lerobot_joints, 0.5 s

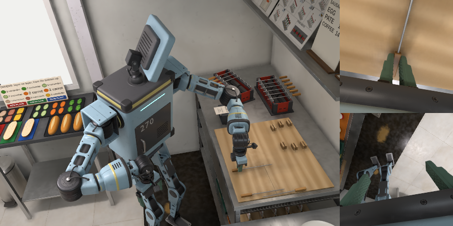R joints 86 67 -91 136 77 -85 70, 298 -269 134, 0 0 -100, 0 -100 0, 110. L joints 74 34 -83 86 70 -82 100, 482 197 27, -1 1 -100, 75 -67 -1, 12. Torso joints 511. Base. Camera 1106 -811 1337, -59 54 -61, 73 67 -12
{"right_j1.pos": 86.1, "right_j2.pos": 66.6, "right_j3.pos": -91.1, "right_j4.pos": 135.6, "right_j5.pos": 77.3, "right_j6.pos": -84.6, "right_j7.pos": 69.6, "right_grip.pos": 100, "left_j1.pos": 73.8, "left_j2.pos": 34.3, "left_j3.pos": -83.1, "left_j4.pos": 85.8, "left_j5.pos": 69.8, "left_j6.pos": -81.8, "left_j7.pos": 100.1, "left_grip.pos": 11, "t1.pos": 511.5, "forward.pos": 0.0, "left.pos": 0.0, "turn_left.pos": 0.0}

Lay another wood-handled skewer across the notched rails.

{"right_j1.pos": 86.0, "right_j2.pos": 66.5, "right_j3.pos": -91.1, "right_j4.pos": 135.6, "right_j5.pos": 77.2, "right_j6.pos": -84.6, "right_j7.pos": 69.7, "right_grip.pos": 100, "left_j1.pos": 77.8, "left_j2.pos": 44.2, "left_j3.pos": -80.9, "left_j4.pos": 97.8, "left_j5.pos": 74.2, "left_j6.pos": -86.9, "left_j7.pos": 102.0, "left_grip.pos": 0, "t1.pos": 512.0, "forward.pos": 0.0, "left.pos": 0.0, "turn_left.pos": 0.0}
